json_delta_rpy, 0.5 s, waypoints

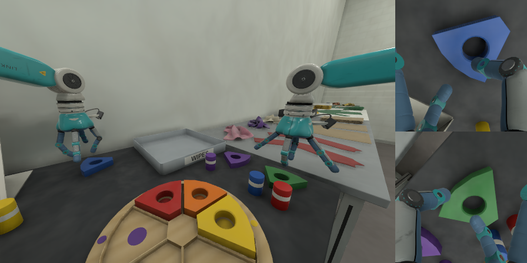R 498 -291 63, 0 -1 -100, -62 79 0, 36, tips 0 -25 123, 93 0 111, 0 25 123, -93 0 111. L 591 340 66, 0 -1 -100, 50 -86 0, 36, tips 0 24 123, 92 0 112, 0 -25 123, -94 0 110. Base. Camera 171 -6 242, 96 -6 -27, -7 -100 0

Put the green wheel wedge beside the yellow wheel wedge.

{"right": {"position": {"x": -0.1, "y": 0.1, "z": -5.5}, "thumb": {"thumb_x": 0.0, "thumb_y": -0.1, "thumb_z": 0.0}, "index": {"index_x": 2.8, "index_y": 0.0, "index_z": -3.1}, "middle": {"middle_x": 0.0, "middle_y": 1.1, "middle_z": 0.4}, "ring": {"ring_x": -2.8, "ring_y": 0.0, "ring_z": -3.1}}, "left": {"position": {"x": 0.4, "y": 0.0, "z": -9.7}, "thumb": {"thumb_x": 0.0, "thumb_y": 0.1, "thumb_z": 0.0}, "index": {"index_x": 3.9, "index_y": 0.0, "index_z": -3.9}, "middle": {"middle_x": 0.0, "middle_y": -0.1, "middle_z": 0.0}, "ring": {"ring_x": -2.1, "ring_y": 0.0, "ring_z": -2.1}}}
